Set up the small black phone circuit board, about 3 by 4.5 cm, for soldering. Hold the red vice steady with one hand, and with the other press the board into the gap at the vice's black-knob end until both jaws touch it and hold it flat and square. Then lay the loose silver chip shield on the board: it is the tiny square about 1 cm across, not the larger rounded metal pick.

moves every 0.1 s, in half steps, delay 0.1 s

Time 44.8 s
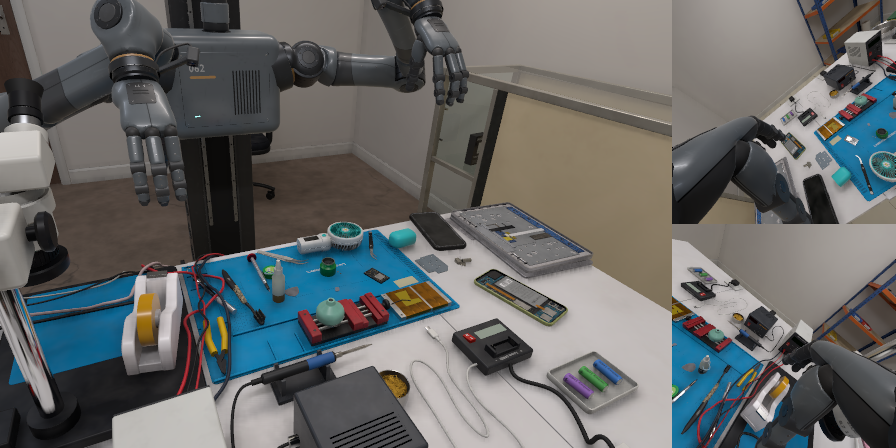C529 R440563391500600499544499410096t517487622i529606624m506607625r482607621e352561433 L546543465499600501456499590096t517513622i529394623m506393625r482393621e551548558

hold
Lm500502500
Lm500519499r501511501
Lm500544486r504542495
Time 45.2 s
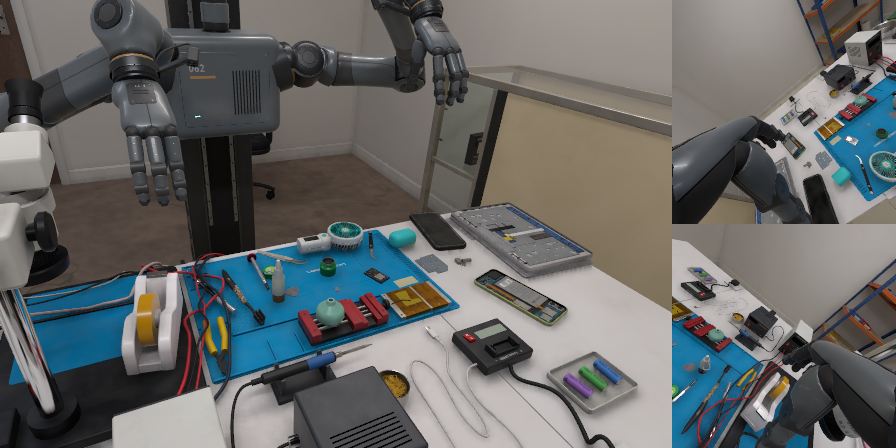C529 R440563391500600499544499410096t517487622i529606624m506607625r482607621e352561433 L546543465499600501456499590096t517513622i529394623m506394625r482393621e551548558

Li500501500m500556464r505563468
Lm500542457r504552450
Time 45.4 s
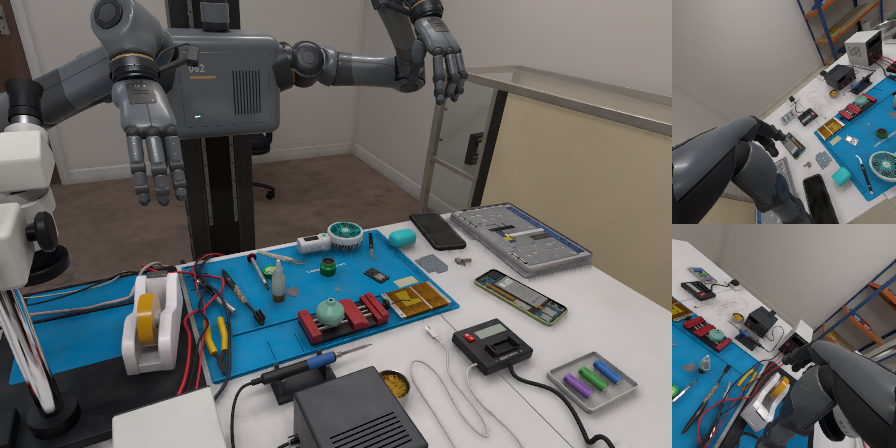C529 R440563391500600499544499410096t517487622i529606624m506607625r482607621e352561433 L546543465499600500456499590086t517513622i529394623m506426618r485421620e551548559

Lm500519468r501525456
hold
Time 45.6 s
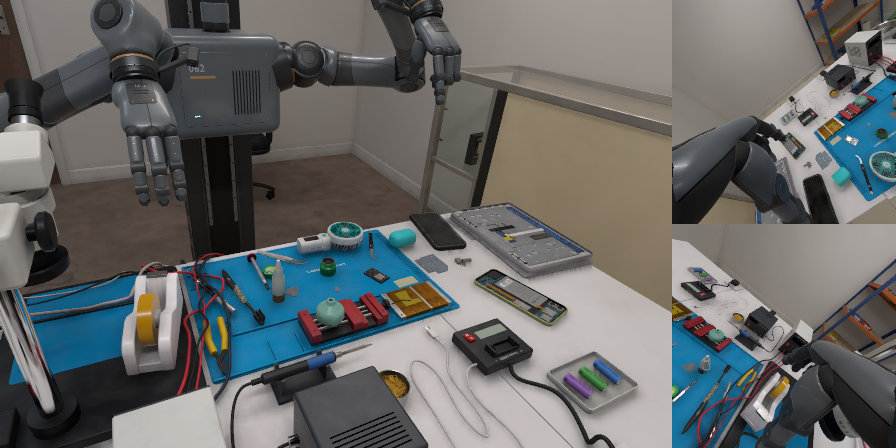C529 R440563391500600499544499410096t517487622i529606624m506607625r482607621e352561433 L546543465499600500456499590072t517513622i529395624m506454586r487459583e551548559

Lm500502493r500501493
Lm500500496r500500495
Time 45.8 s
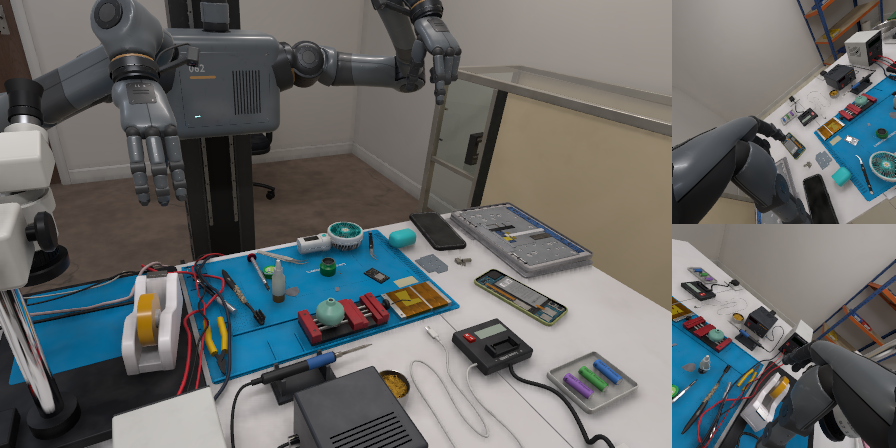C529 R440563391500600499544499410096t517487622i529606624m506607625r482607621e352561433 L546543465499600500456499590071t517513622i529395624m506456579r487460571e551548559

Lm500500497r500499496
Rr501490501
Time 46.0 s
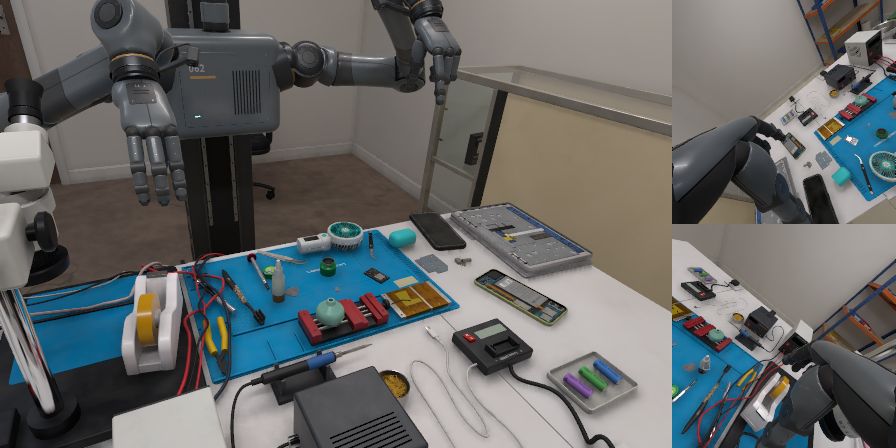C529 R440563391500600499544499410096t517487622i529606624m506607625r482607621e352561433 L546543465499600501456499590071t517513622i529395624m506456576r487460568e551548559

Rr504458495
Rr505437468
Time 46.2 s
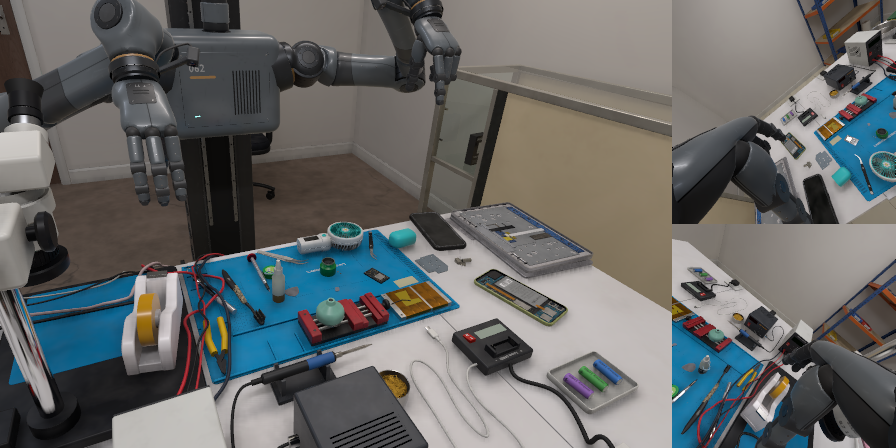C529 R440563391500600499544499410096t517487622i529606624m506607625r483601622e352561433 L546543465499600501456499590071t517513622i529395624m506456575r487460567e551548559

Rr504448448
Rr501476453
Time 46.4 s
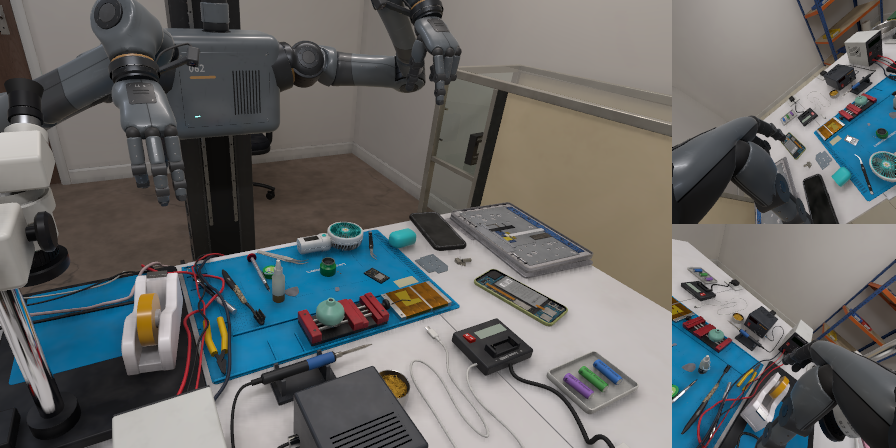C529 R440563391500600499544499410096t517487622i529606624m506607625r487552604e352561433 L546543465499600501456499590071t517513622i529395624m506456575r487460567e551548559

hold
Rr500500492
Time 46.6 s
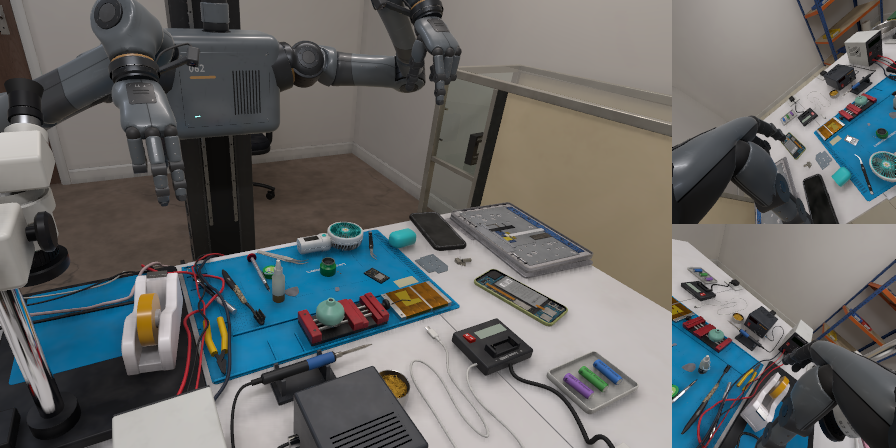C529 R440563391500600499544499410096t517487622i529606624m506607625r487540571e352561433 L546543465499600501456499590071t517513622i529395624m506456575r487460567e551548559

Li500501501
R507504499502500496500t500506502i499494501m500494500 L498508494500496500500t500494502i499511502
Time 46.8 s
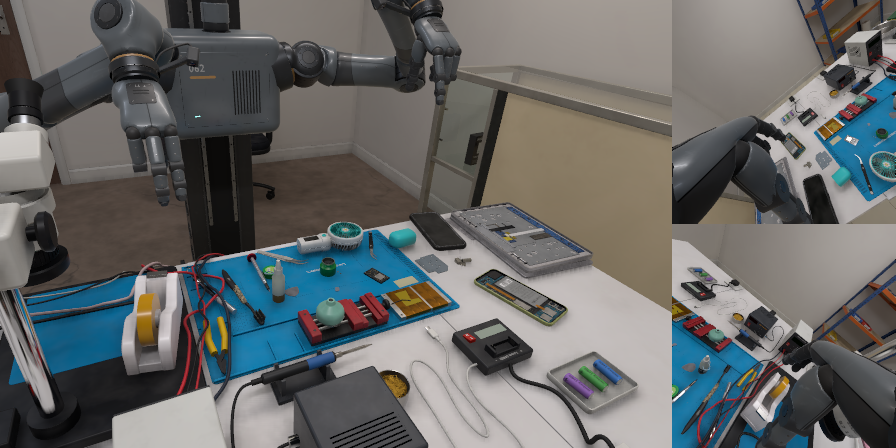C529 R440563391500600499544499410096t517487622i529606624m506607625r487540567e352561433 L546543465499600500456499590071t517513622i529395624m506456575r487460567e551548559

R519508495503498490500t500511502i499489501m500488500 L492520483500492500500t500489502i499517500
R534516491504496486500t500507502i500497501m500496500r500500499 L484536470500488500500t500488502
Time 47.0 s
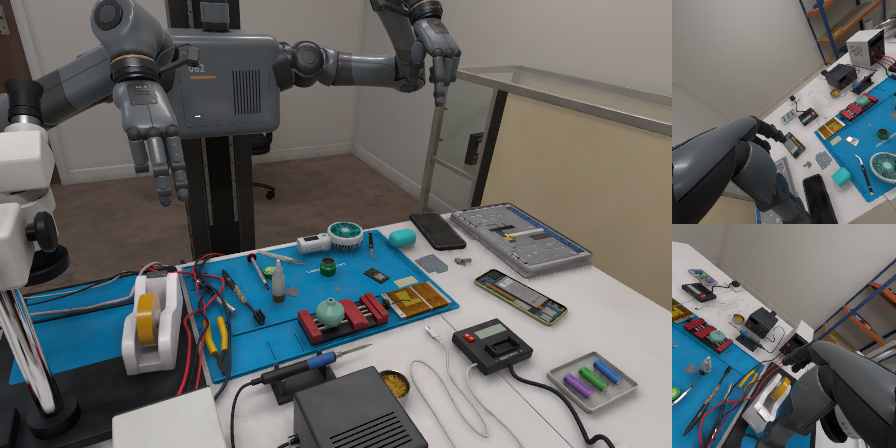C529 R441563391502600500544499410096t517490623i529602625m506604625r487540567e352561433 L546544464499600501454499589065t517510623i528402625m506456575r487460567e551548558

R548524487506496485500t500520503i499492502m500490500r500500497 L478550456500486500500t500489499i499510492
R564532485506496485500t500503500i500497500m500497500r500501500 L475562446500488500500t500490494i500510486
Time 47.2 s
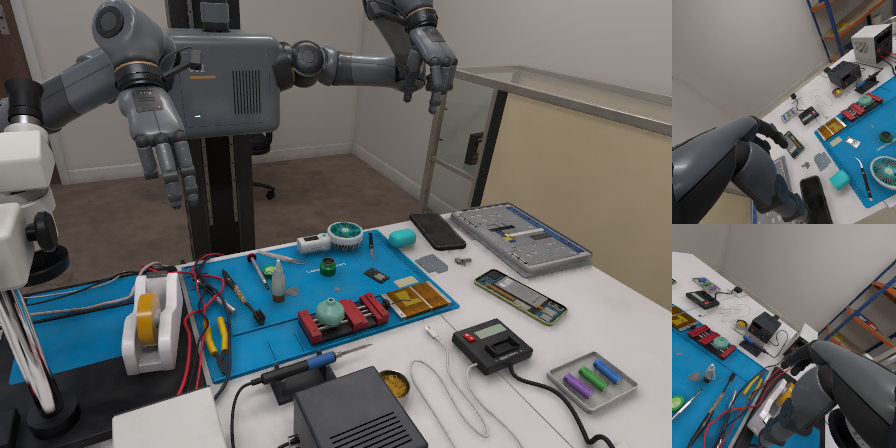C529 R446565389508600502545498411087t517496624i528599625m506599625r487540566e354563433 L544548460499600501450499587051t517502624i527412624m506456575r487460567e551548557

R575534481506496485500t500509501i500494500m500494500r500500499 L473570440499488498500t500490490i500509486
R579536480505496483500t501519499i499490500m500489499r500500498 L471574438497486500500t500489485i500503493
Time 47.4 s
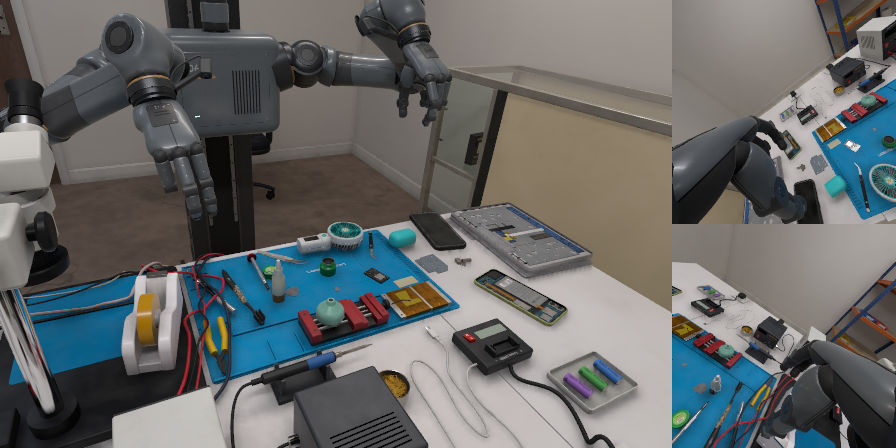C529 R453569388513599505547498412074t517503625i528594626m506594625r487541566e358566432 L541556454499600501446499584040t517495621i527420614m506456575r487460567e551549554

R580538482505496483500t500495498i500501499m500501500r500500501 L471574438498488501500t500492494i500501500
R579538483503498485500t500502499i500498500m500498500r500500501 L470576437500488500500t500489500i499510497m500500497r500500498
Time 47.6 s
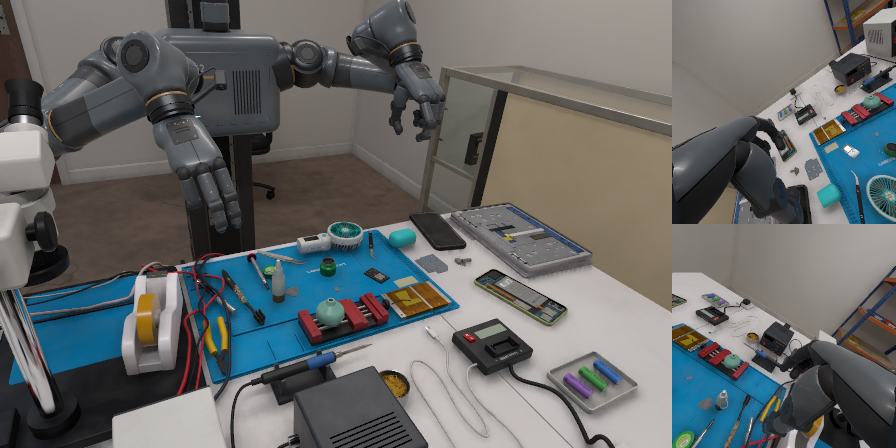C529 R462573386518598507548497412059t517513626i527589626m506589624r487540564e363568431 L538564448499600501442499581032t517487612i527421610m506456575r487460567e551551548

R579538480503498485500t499485498i501506499m500507500r500500502 L469576438499486498500t500499497i500501498m500500499r500501500
R579538480505496483500 L471576438497486500500t500496498i500504499m500500499r500500499
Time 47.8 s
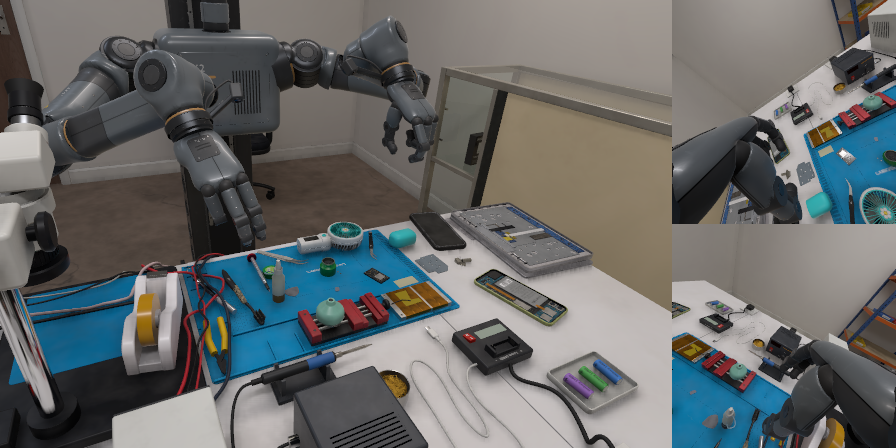C529 R471577384523597509549496413067t517507624i528591625m506591625r487540566e369570431 L534572441499600501438499579025t517483613i526427609m506456574r487460566e551555541

R577538482505496483500t500492499 L473576440498488501500t500504496i501495501m500500502r500500501
R575544481505498483500 L472578443500488500500t500503498
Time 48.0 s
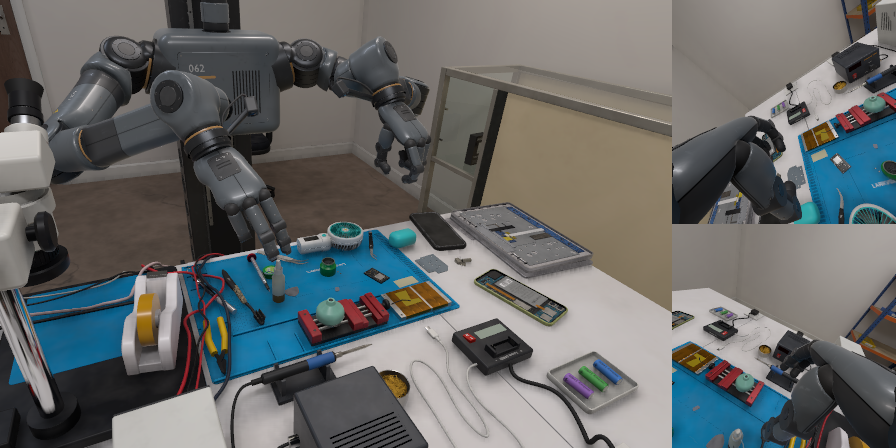C529 R480581382529595511550495414077t516500624i528594625m506594624r487540566e375572431 L531580434499600500434499575025t517482610i526426609m506456574r487460566e549560535

R569554481506498485500i500501500 L476582445499488498500t500503498m500500501
R552562482506496485500 L481582451497488500500
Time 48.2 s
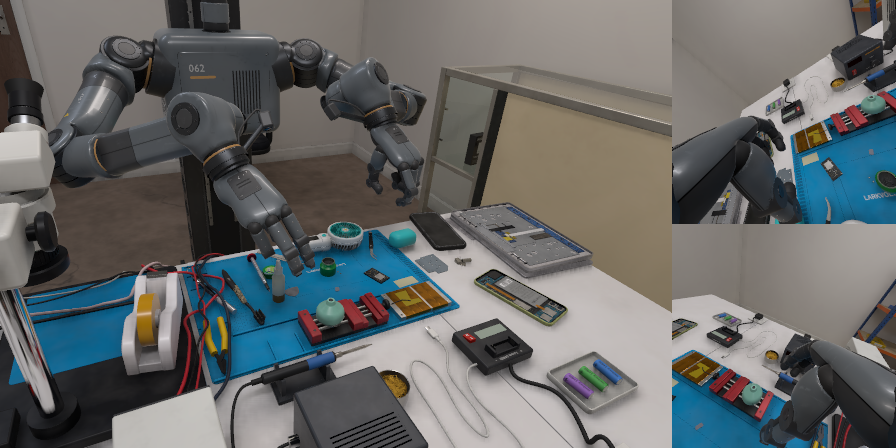C529 R488586380534593514551495414079t517499623i528594625m506595624r487540566e380574432 L528589428500600501431499572029t517485609i527423609m506456575r487460566e547564528

R532566485505496483500 L488580459498486501500
R514562489505498483500 L495572471500486500500
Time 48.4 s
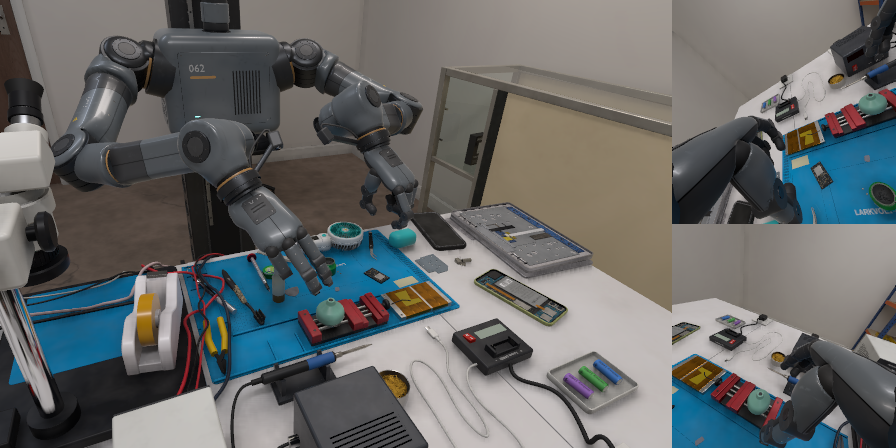C529 R493593378538591517552494415080t517499623i528595625m506595624r487540566e385576433 L526598423499600500427499569029t517485608i527423609m506456575r487460567e544568524

R504554489503498485500 L499560483499488498500
R502542493503496485500 L503548490499488498500
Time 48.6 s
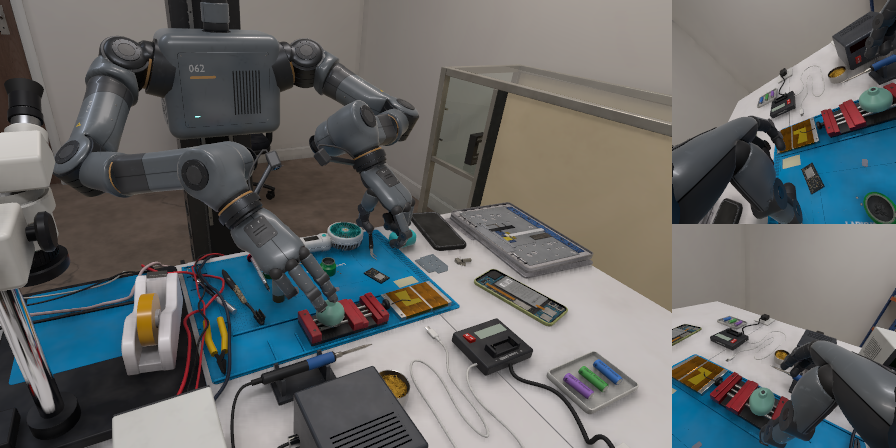C529 R494599377543588519552492415080t517498623i528595625m506595624r487540566e385580435 L526605420500600501424499565029t517485608i527423609m506456575r487460567e541571520

R501530494505496483500e489514509 L502536493497488500500
R498518497506498488500 L502520496498490501500
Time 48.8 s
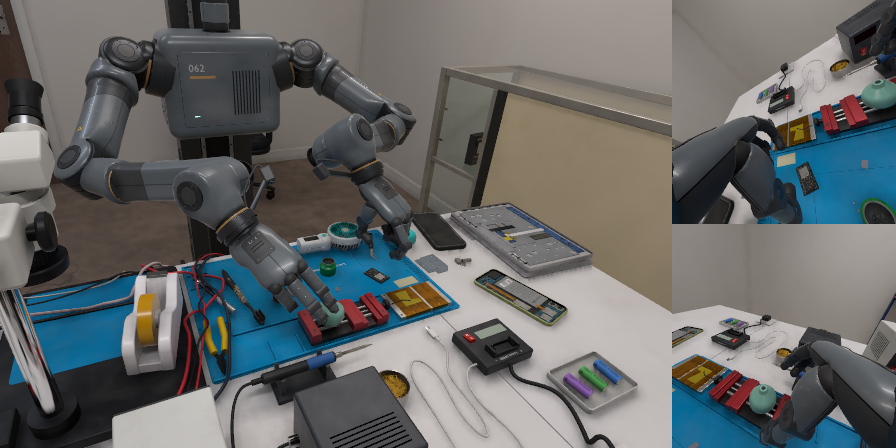C529 R495603376548585521553491416080t517498623i528595625m506595624r487540566e385583436 L526610419500600500421500562029t517485608i527423609m506456575r487460567e540574519

L500508500500496500500
R500502500
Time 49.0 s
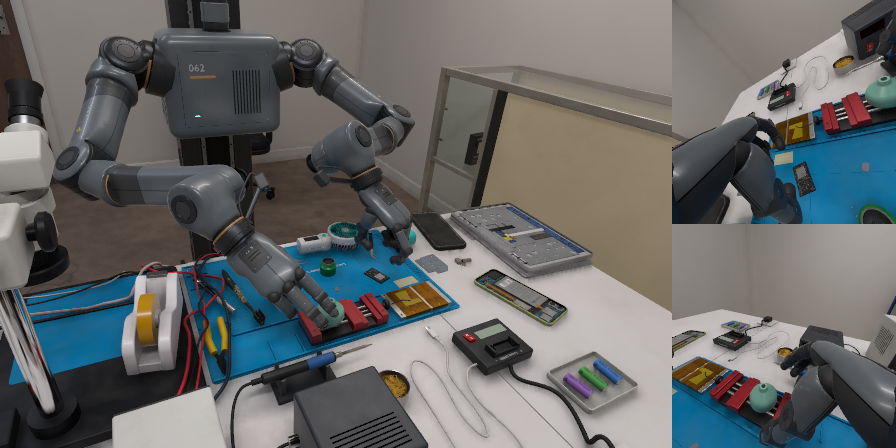C529 R495605376551583523553490416080t517498623i528595625m506595624r487540566e383583437 L526612419500600500419500559029t517485608i527423609m506456575r487460567e539575519

R501500502
hold
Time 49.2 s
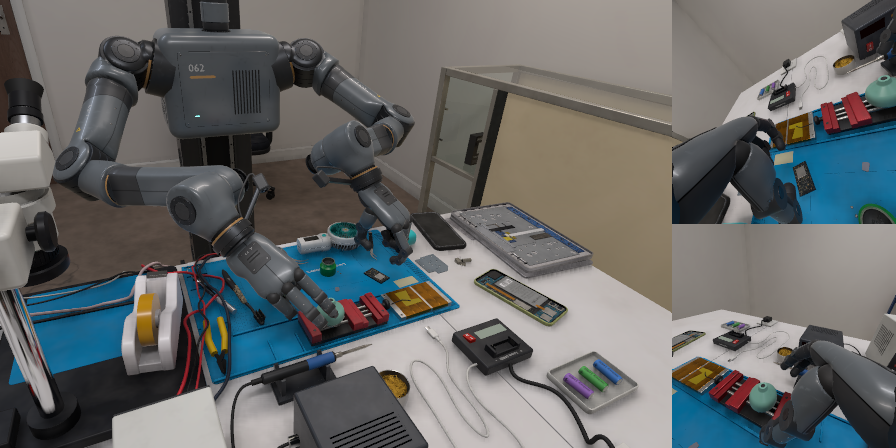C529 R495605376551583523553490416080t517498623i528595625m506595624r487540566e383583437 L526612419500600500419500559029t517485608i527423609m506456575r487460567e539575519

hold
R500508500 L498510501
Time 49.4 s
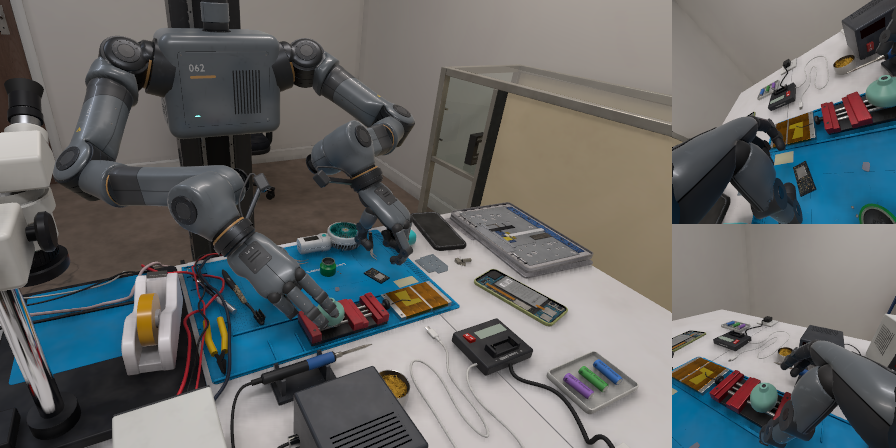C529 R495605376551583522553490416080t517498623i528595625m506595624r487540566e383583437 L526612419500600500419500559029t517485608i527423609m506456575r487460567e539575519

R503518500 L497522502
R504530499 L497536502
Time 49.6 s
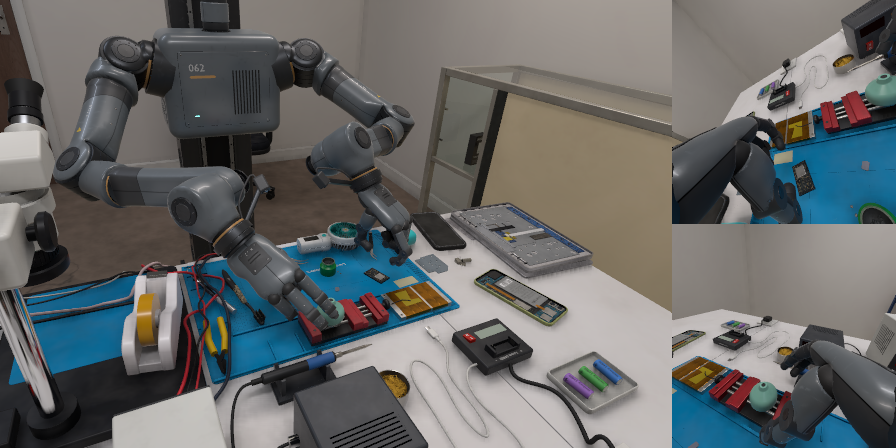C529 R495606376551583522553490416080t517498623i528595625m506595624r487540566e383584437 L526613419500600500419500559029t517485608i527423609m506456575r487460567e539575519

R504534499 L497542502e498508504
R503532500 L497540500500502500500
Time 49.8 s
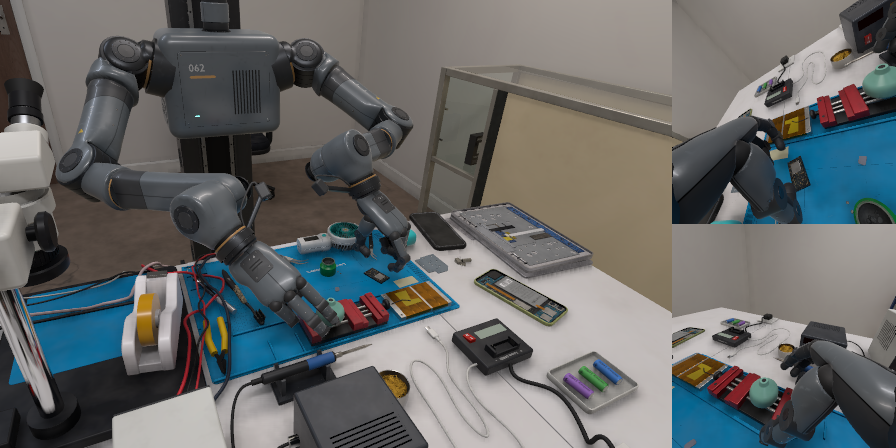C529 R495610376551583523553490416080t517498623i528595625m506595624r487540566e384584437 L526618419500600500419500559029t517485608i527423609m506456575r487460567e538577520

R501526502 L500532500
R500520500 L498526501
